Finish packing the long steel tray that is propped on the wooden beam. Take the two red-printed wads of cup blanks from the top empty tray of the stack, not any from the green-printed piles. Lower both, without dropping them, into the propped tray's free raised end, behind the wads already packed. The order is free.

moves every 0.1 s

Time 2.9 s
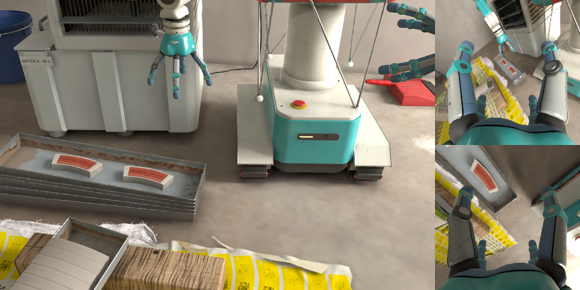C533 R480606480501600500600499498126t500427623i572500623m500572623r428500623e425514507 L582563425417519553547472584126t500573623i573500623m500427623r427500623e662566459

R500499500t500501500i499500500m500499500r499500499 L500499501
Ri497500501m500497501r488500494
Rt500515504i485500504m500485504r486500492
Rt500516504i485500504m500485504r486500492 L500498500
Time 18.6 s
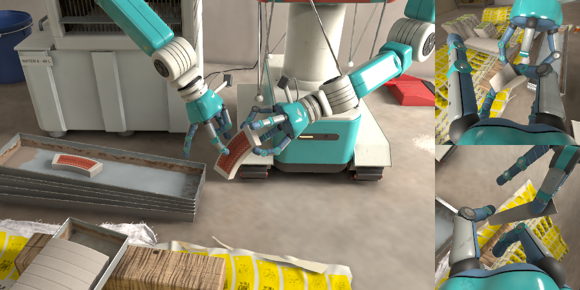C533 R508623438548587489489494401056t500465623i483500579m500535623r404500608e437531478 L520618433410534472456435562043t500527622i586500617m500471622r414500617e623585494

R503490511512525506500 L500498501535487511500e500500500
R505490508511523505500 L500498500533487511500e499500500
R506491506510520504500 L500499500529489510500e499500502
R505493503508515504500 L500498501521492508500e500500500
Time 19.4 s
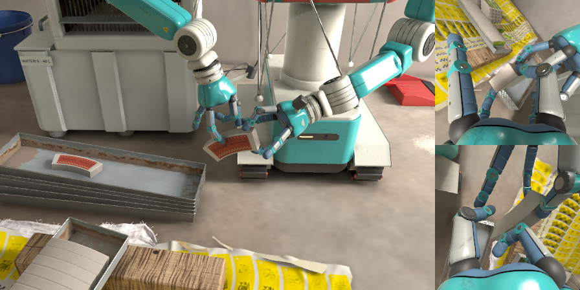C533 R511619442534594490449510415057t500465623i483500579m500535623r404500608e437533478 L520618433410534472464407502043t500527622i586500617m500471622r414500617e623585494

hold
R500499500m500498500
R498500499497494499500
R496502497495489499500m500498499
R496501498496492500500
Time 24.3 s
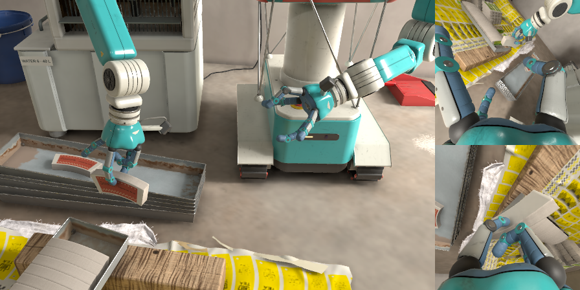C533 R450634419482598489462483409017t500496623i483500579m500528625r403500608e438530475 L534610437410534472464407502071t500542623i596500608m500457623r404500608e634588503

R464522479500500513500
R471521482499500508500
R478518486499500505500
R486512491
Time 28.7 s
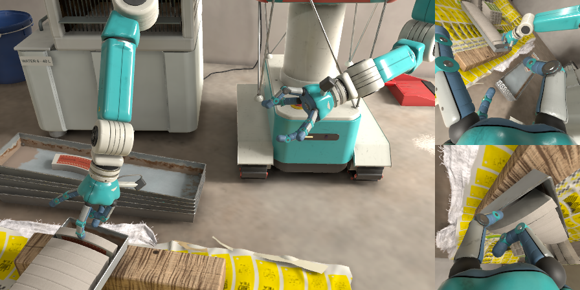C533 R435658407469593480478473406039t500479627i483500579m500533624r403500608e460555466 L534610437410534472464407502071t500542623i596500608m500457623r404500608e634588503

R495472510t500503500
R491467521500500500500t500509499
R487468534502500501500t500510498m500500499
R484475545506501503500
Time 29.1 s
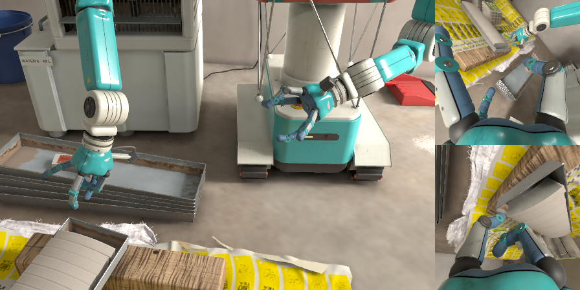C533 R430645419468593482478474406031t500488625i483500579m500532624r403500608e444541473 L534610437410534472464407502071t500542623i596500608m500457623r404500608e633588503

R482483552508501505500t500505498m500501499
R481490555510501506500e482480518
R480496556511501507500e487486515
R481501555511501507500e491493514
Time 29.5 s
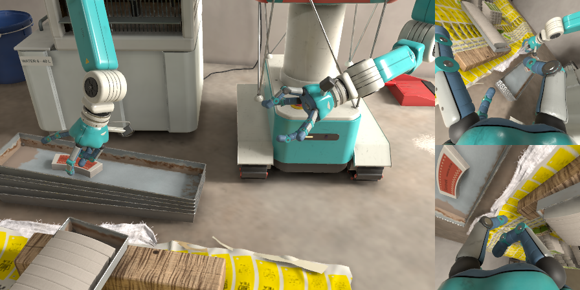C533 R422642443458591497478486403028t500491624i483500579m500533623r403500608e435532481 L534610437410534472464407502071t500542623i596500608m500457623r404500608e633589503

R480506556510502507500e494499513
R480510555510502507500t500502499
R481513553509501506500t500503497
R482514546507501504500
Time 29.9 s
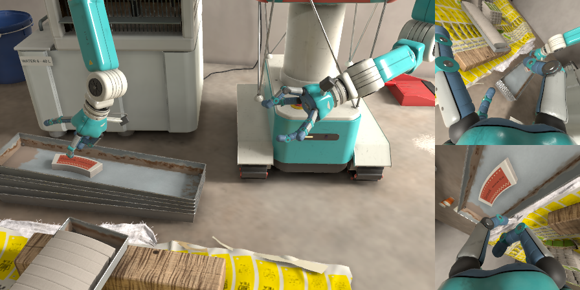C533 R413647467450586510477498403026t500494622i483500579m500533623r403500608e433533487 L534610437410534472464407502071t500542623i596500608m500457623r404500608e633588503

R485513538504501503500t500502498
R491509526t500502498
R495504515
R498501506
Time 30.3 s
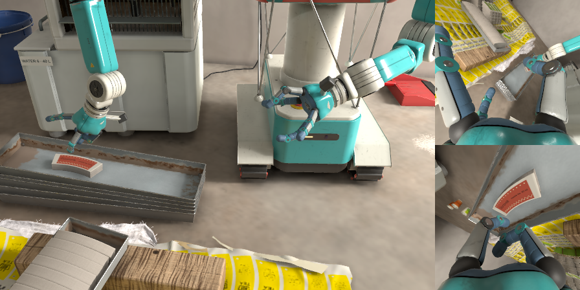C533 R409651477449585512476500403024t500496619i483500579m500533623r403500608e432536491 L534610437410534472464407502071t500542623i596500608m500457623r404500608e633588503

hold
hold
Rt500489502m500501500
hold
Rt500489501
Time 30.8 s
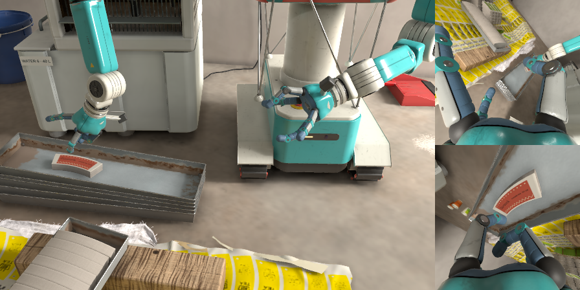C533 R409651477449585512476500403033t500487621i483500579m500534623r403500608e432536492 L534610437410534472464407502071t500542623i596500608m500457623r404500608e633588503

Rt500489501m500501500
Rt500490500
Rt500490500
Rt500489500
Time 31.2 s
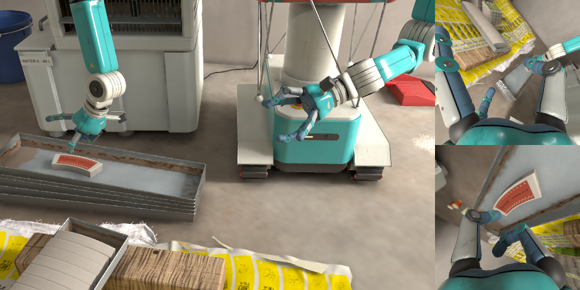C533 R409651477449585512476500403045t500476621i483500579m500534623r403500608e432536492 L534610437410534472464407502071t500542623i596500608m500457623r404500608e633588503

Rt500488502
hold
hold
hold
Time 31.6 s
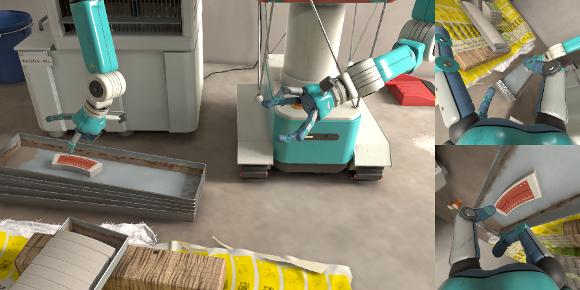C533 R410651477449585512476500403055t500466623i483500579m500535623r403500608e432536492 L534610437410534472464407502071t500542623i596500608m500457623r404500608e633588503

R499502502
R497507503500499500500
R495515504500498500500
R493522506500497499500
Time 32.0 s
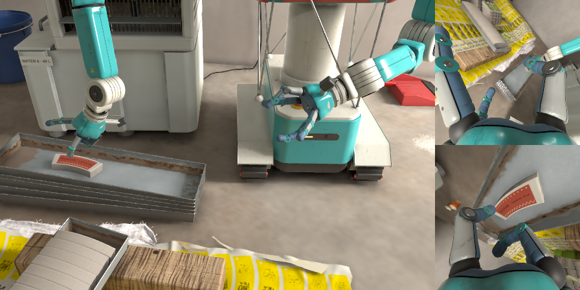C533 R408656479449585512478500402055t500465623i483500579m500535623r403500608e433539492 L534610437410534472464407502071t500542623i596500608m500457623r404500608e633588503

R492525506500497499500
R493525504500497500500
R494521503e513523498
R495516502
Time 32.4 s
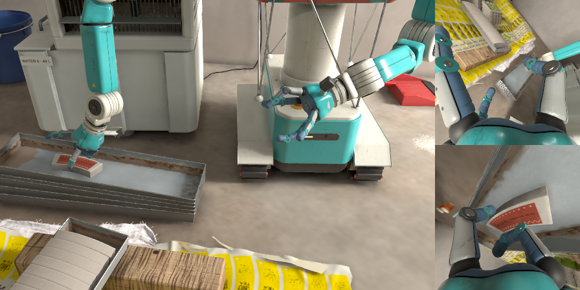C533 R405667480449585510481500402055t500465623i483500579m500535623r403500608e438550492 L534610437410534472464407502071t500542623i596500608m500457623r404500608e633588503

R497510500
R499506501
hold
hold
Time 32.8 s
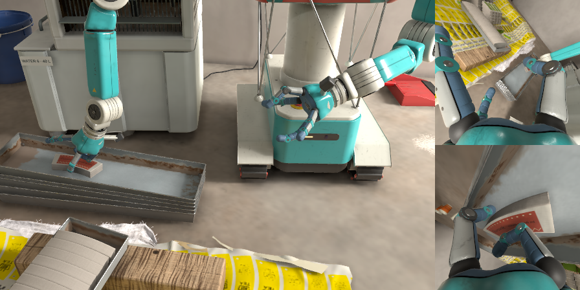C533 R404669481449585510481500402055t500465623i483500579m500535623r403500608e441553492 L534610437410534472464407502071t500542623i596500608m500457623r404500608e633588503

hold
Rt500506500m500494502
Rm500493501
Rm500487497
Rm500486496
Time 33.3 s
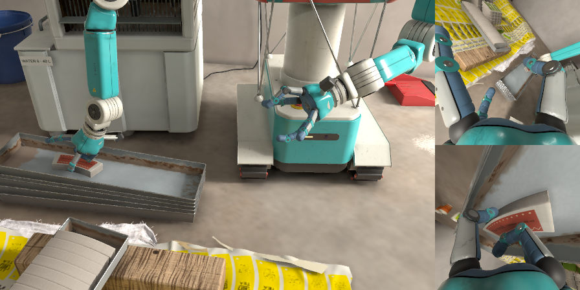C533 R404669481449585510481500402045t500470624i483500579m500528624r403500608e441553492 L534610437410534472464407502071t500542623i596500608m500457623r404500608e633588503

Rt500502500m500487496
Rt500504499m500487495
Rt500508498m500487495
Rt500511497m500487495
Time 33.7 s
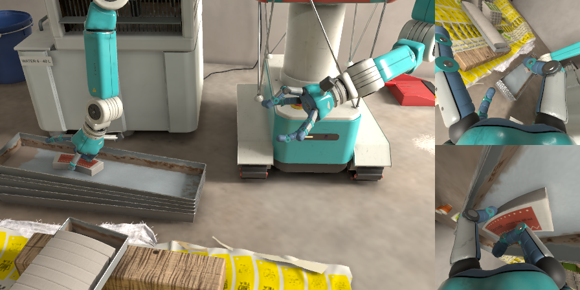C533 R404669480449585510481500402043t500468624i483500579m500525622r403500608e441553492 L534610437410534472464407502071t500542623i596500608m500457623r404500608e633588503

Rt500514496
Rt500516494
hold
hold
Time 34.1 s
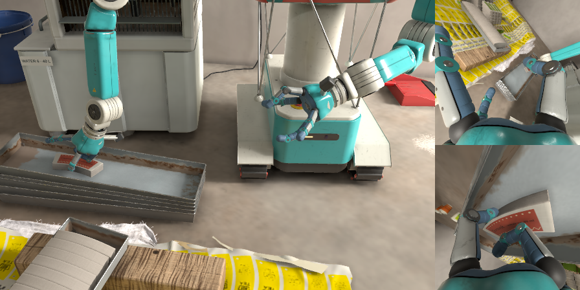C533 R404669481449585510481500402042t500472623i483500579m500528623r403500608e441553492 L534610437410534472464407502071t500542623i596500608m500457623r404500608e633588503

Le504500496
Le510500490
Le513499487
R501494500 L500498501502499501500
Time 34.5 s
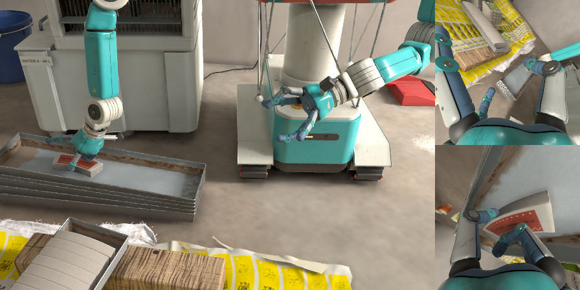C533 R404669481449585510481500402042t500472623i483500579m500528623r403500608e441553492 L534610437410534472464407502071t500542623i596500608m500457623r404500608e637588500

R503488499 L500499501505498501500e502500498
R510479496 L499499500509497503500
R519468493 L498500499513495504500
R529463486499499498500 L497500500518493505500
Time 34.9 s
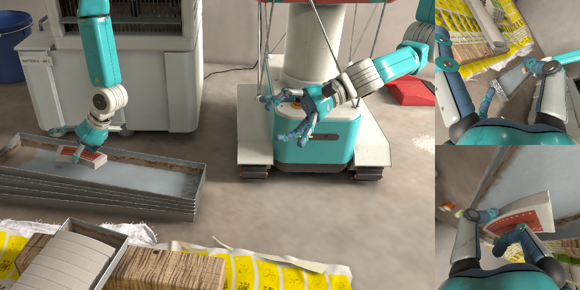C533 R410659478449585510482500402042t500472623i483500579m500528623r403500608e436545492 L533610437410534472469406484071t500542623i596500608m500457623r404500608e636588500

R539464480499497494500 L497500500522491506500
R546468476498494490500e492470491 L497501500523491506500
R549472474498491486500 L497501500522491506500
R550477473497489481500 L497500500522491506500e490499505
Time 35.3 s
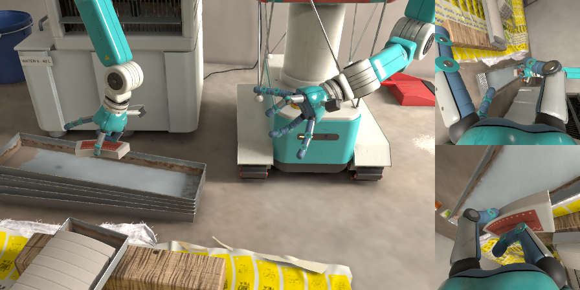C533 R431646467464593502492499400042t500472623i483500579m500528623r403500608e432531489 L532611437411536472482416449071t500542623i596500608m500457623r404500608e628588506

R551481471496487478500 L497500500522491506500e498500498
R551484470496487477500 L497500499521491506500e501500495
R551485469496486476500 L497500499520491506500e499499497
R551486469496486476500 L497500499519491506500e497499499
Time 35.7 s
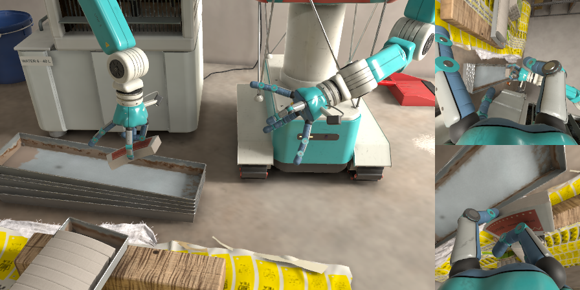C533 R454640454499600492511493401042t500472623i483500579m500528623r403500608e431524486 L531612436412537471498435424071t500542623i596500608m500457623r404500608e628588505

R551487470496486476500 L497500500519492505500e498499498
R550489472496486477500 L497500500518492505500e500500496
R548489474496487479500e505510493 L497500500516493505500
R548488476496488480500e503522504 L498501499515493504500e497499498
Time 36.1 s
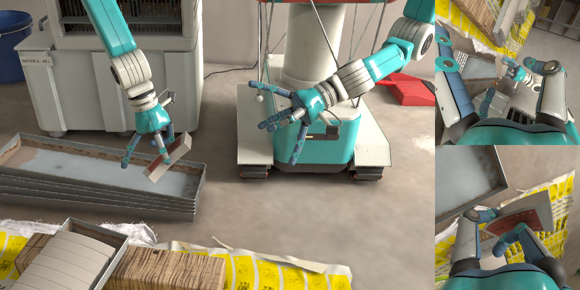C533 R476635441533594490526481405042t500472623i483500579m500528623r403500608e433524480 L529613436412538471511458410071t500542623i596500608m500457623r404500608e626587504

R551488477496487479500 L497500499515493504500e499499496
R554487476496488479500 L497500499515493505500e500499496
R555487479497490482500 L497500500514494504500e499500496
R551487483498492487500 L497499500511495503500e500500496
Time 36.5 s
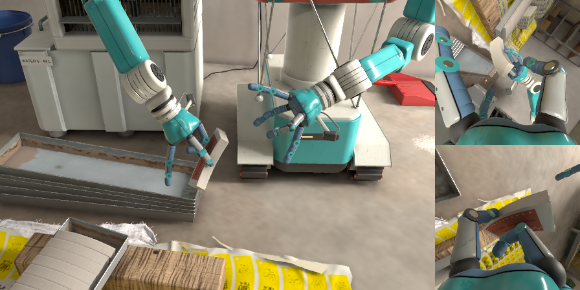C533 R500630431559580493534468411042t500472623i483500579m500528623r403500608e437536479 L528613436413539471522479405071t500542623i596500608m500457623r404500608e626587503

R543489488498495493500 L498500500508496502500
R533491492499498496500 L499500500506497502500e500499497
R522493496 L499499500
R512496498
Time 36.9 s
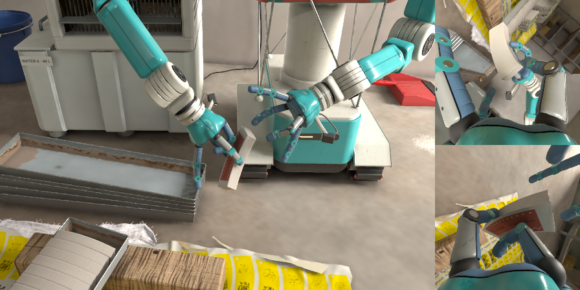C533 R513627428564577494535465413042t500472623i483500579m500528623r403500608e442540474 L527614435413540471526487404071t500542623i596500608m500457623r404500608e626587501

R506497499 L499498500500500500500
hold
R500498501
hold
hold
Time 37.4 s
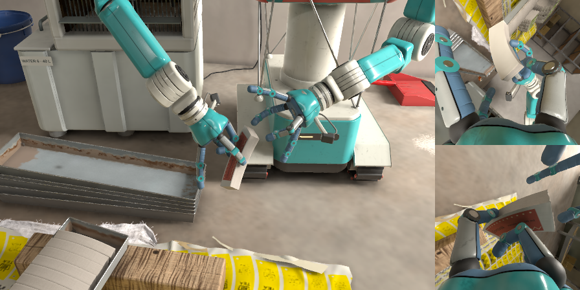C533 R514627428564577495535465413042t500472623i483500579m500528623r403500608e443540473 L527614435413540471526487404071t500542623i596500608m500457623r404500608e626587501

L497500498t500498500m500503500
L493502496500500501500t500495500m500505500
L488505493m500505500
L485506492499501502500t500497500m500504499e494495479
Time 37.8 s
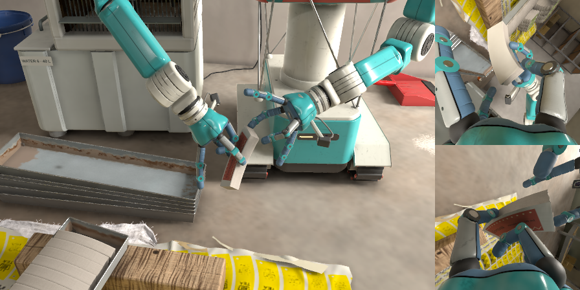C533 R514627428564577495535465413042t500472623i483500579m500528623r403500608e443540474 L524615433413539471526487404064t500538623i596500608m500461623r404500608e624586498

L487504493t500490498i499500501m500515497r502500502e498495478
L493503495t500496499i500500501m500506499r500500501e500496485
Lt500500501m500499500e500498493
L500500500t500504501m500494501r499500499
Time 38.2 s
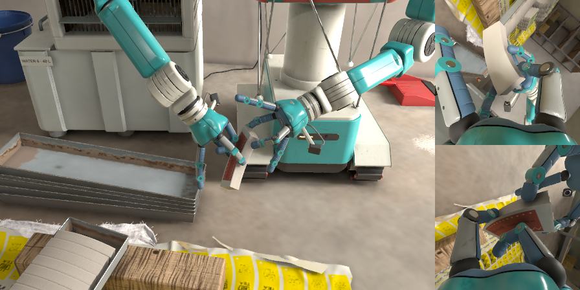C533 R514627428563577494535465413042t500472623i483500579m500528623r403500608e443540473 L520617431412537472525487404052t500533622i596500608m500468622r404500609e623584491

Lm500494501
Lm500498501
L500498500t500496500m500504500
Lt500488500m500512500
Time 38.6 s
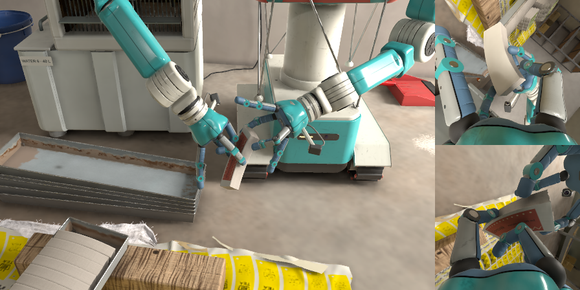C533 R514627428564577495535465413042t500472623i483500579m500528623r403500608e443540473 L520617431412537471525487404059t500536623i596500609m500464623r406500611e623584491

Lm500512500
Lt500494499m500509498r498500498
Lt500488495i497500502m500521492r501500500
Lt500480489i495500504m500532482r503500502
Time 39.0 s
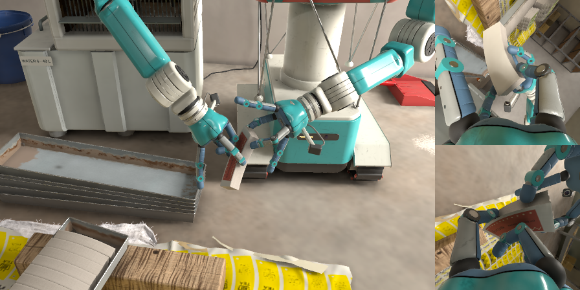C533 R514627428564577494535465413042t500472623i483500579m500528623r403500608e443540473 L520617431412537472525487404045t500529623i595500609m500470623r407500612e623584491

Lt500477488i495500504m500533482r504500503
Lt500475488i495500504m500535481r504500503
Li495500504r502500502
Li494500504r501500501
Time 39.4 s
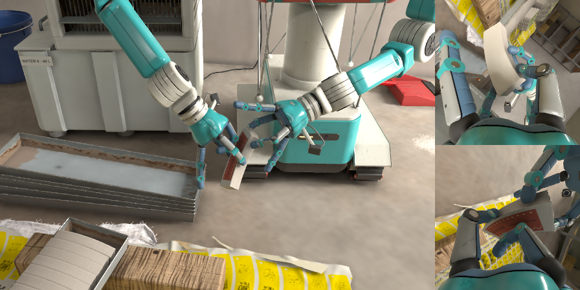C533 R514627428564577495535465413042t500472623i483500579m500528623r403500608e443540473 L520617431412537471525487404043t500528622i589500614m500471622r415500617e623584491

Li494500504
Li494500504r501500500
Li494500503
Rt500494500m500504500 Li494500503
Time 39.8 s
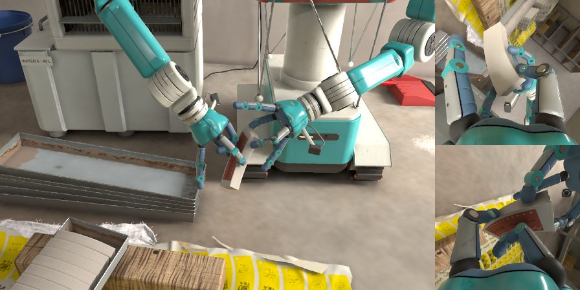C533 R514627428564577495535465413042t500472623i483500579m500528623r403500608e443540473 L520617431412537471525487404043t500528622i583500618m500471622r416500618e623584491

Rt500490500m500509500 Lr504500502
Rt500486500 Li495500503r506500503
Rt500492500m500508500
Rt500500501m500502500 Lr505500503
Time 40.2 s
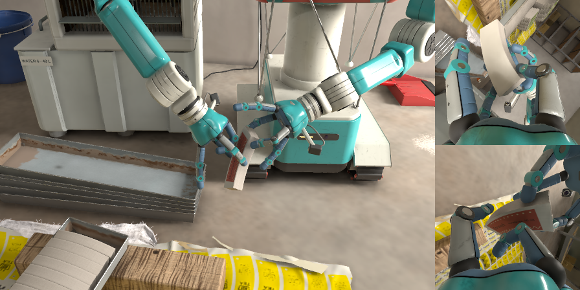C533 R514627428564577494535465413062t500461623i483500579m500536624r403500608e442540473 L520617431412537472525487404043t500528622i577500621m500471622r420500620e623584491

Rt500504501m500499500 Lr504500502
hold
Rt500503500m500498500 Li501500499
hold
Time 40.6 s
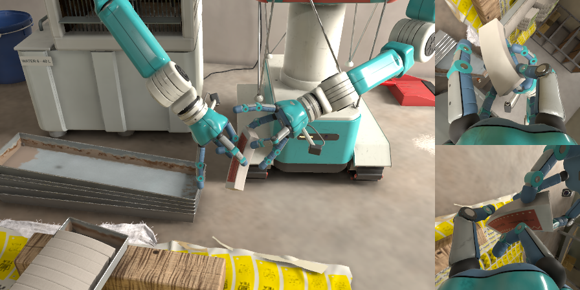C533 R514627428564577494535465413058t500464624i483500579m500536624r403500608e442540474 L520617431412537471525487404043t500528622i576500622m500471622r424500622e623584491

hold
R498498501501503501500 L500498501504498502500i499500500
R496497503503506501500 L500498501509496504500
R493496507506511502500 L500498500518493506500e498500502
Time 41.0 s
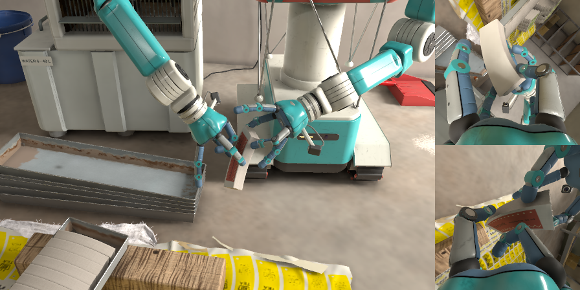C533 R513627429563578493531467411056t500465623i483500579m500535624r403500608e442538474 L520617431412537471528494404043t500528622i576500622m500471622r424500622e622584493

R490495510509516504500 L500498500526489509500e499500500
R490493513510520505500 L500498500531487510500e501500499
R491492514511521504500 L500498501533486511500e500500500
R493492514511521504500 L500498500532486511500e501500499
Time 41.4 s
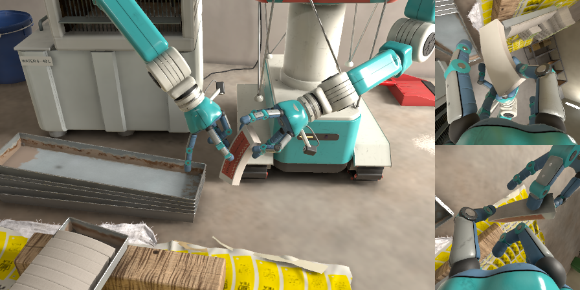C533 R509625434555583489507483402056t500465623i483500579m500535624r403500608e439529472 L520617431412537472543539419043t500528622i575500622m500471622r424500622e622584492

R496492514511520504500e497485499 L500498500531487511500e500500500
R500491514512520504500e495495506 L500498500531487511500e499500501
R501491513512522505500 L500498501533486511500e500500501
R503491509511522505500 L500498501533486511500e500500500
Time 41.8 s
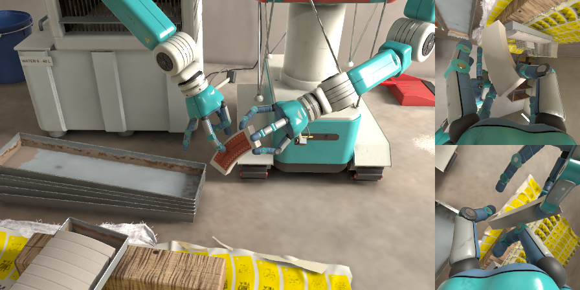C533 R508622440546588488477499403056t500465623i483500579m500535624r403500608e437525474 L520617431412537472546578457043t500528622i575500622m500471622r424500622e622584493

R504491507510520504500 L500498500531487510500e500500500
R505493504508515503500 L500498500523490508500e501500498
R504495502506510502500 L500498500515493506500e503500496
R502497501503506501500 L500499501508497503500
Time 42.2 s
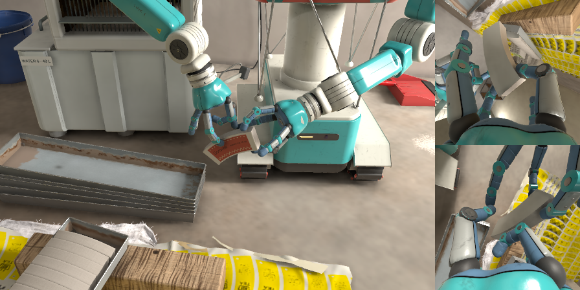C533 R509619441538592490455509411056t500466623i483500579m500535624r403500608e437526474 L520617431412537471540591495043t500528622i575500622m500471622r424500622e623584492

Rt500499500
Rt500499500 L500497500
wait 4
L499497500
hold
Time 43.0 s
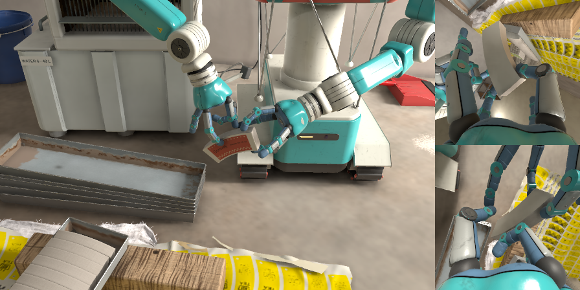C533 R509619442538592490453509412055t500467623i483500579m500535624r403500608e437526474 L520617431412538472540592497043t500528622i576500622m500471622r424500622e623584492

hold
R501499497498496500500m500499499
R501499495496492500500m500498499
R500499496497494501500m500499499
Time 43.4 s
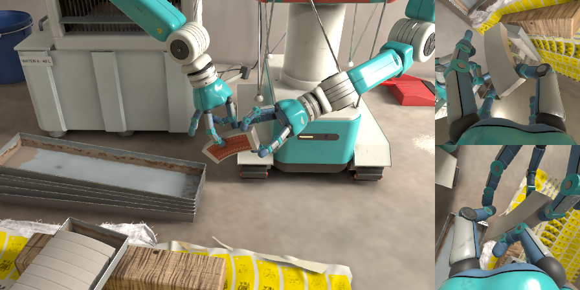C533 R509619440539592489459507409055t500466623i483500579m500534623r403500608e438526474 L520617431412537472540592497043t500528622i576500622m500471622r424500622e623584492

hold
Rm500501500
hold
Rt500509500m500493501
Rt500508503m500493501
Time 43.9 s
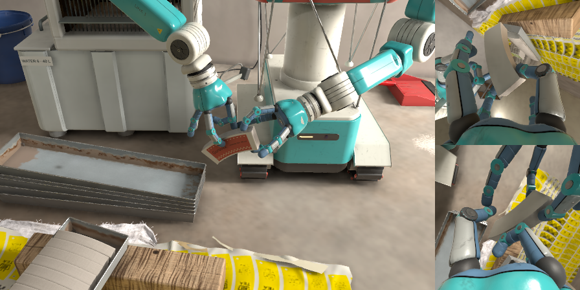C533 R509619440538592489460506409050t500469623i483500579m500532623r403500608e438526473 L520617431412537472540592497043t500528622i575500622m500471622r424500622e623584492

Rt500509503m500493501
Rt500509502m500492500
Rt500512500m500492500
Rt500515498m500492500
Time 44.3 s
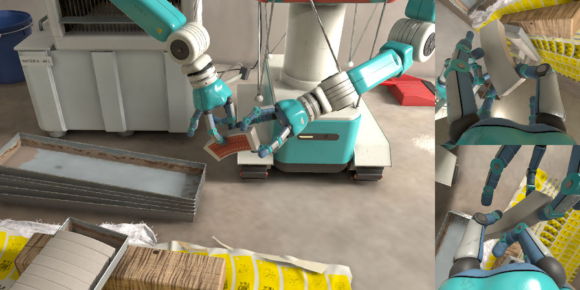C533 R509619440538592489460506409030t500481626i483500579m500525624r403500608e438526473 L520617431412537472540592497043t500528622i575500622m500471622r424500622e623584492

Rt500516496m500491499
Rt500513496m500490498
Rm500489496
Rt500512495
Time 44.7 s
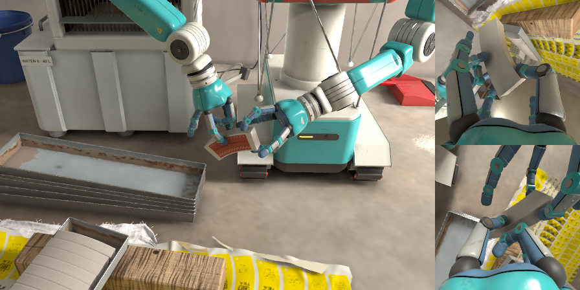C533 R509619440538592489460506409018t500491625i483500579m500523625r403500608e438526473 L520617431412537472540592497043t500528622i575500622m500471622r424500622e623584492

Rt500516491
Rm500490496
Rt500513493
Rt500510494 Lt500481492m500527488
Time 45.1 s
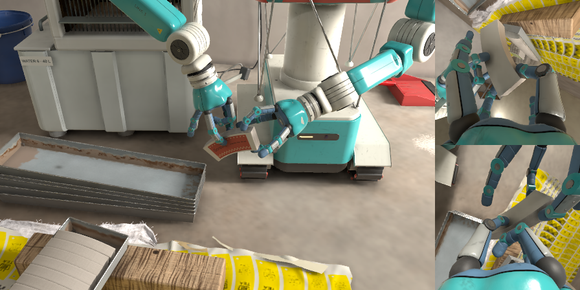C533 R509619440538592489460506409017t500495624i483500579m500526625r403500608e438526473 L520617431412537472540592497043t500528622i575500622m500471622r424500622e623584492

Rt500507496m500486495 Lt500493498m500510497
Lt500501500m500499500
Lt500502500m500498500
Lt500503500m500497500
